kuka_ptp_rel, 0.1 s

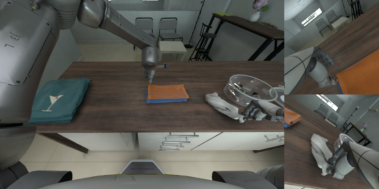R joints 88 129 -115 123 -116 28 -137, 383 -551 923, 8 -2 -100, 97 -25 8, 1, tips 16 33 134, 25 50 134, 7 51 135, -11 51 132. L joints 118 25 -118 85 -94 46 -87, 645 -57 954, -3 -3 -100, -100 -3 3, 42, tips 14 -22 134, 25 -80 135, 7 -80 135, -11 -80 131. Torso joints 684. Base. Head 0 49. Camera 133 -4 1380, 66 0 -75, 0 -100 0

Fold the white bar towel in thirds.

R: PTP_REL {A1 0.06, A2 0.52, A3 2.41, A4 0.90, A5 1.60, A6 2.35, A7 -0.26}
R: GRIP(0.0)
L: GRIP(41.8)
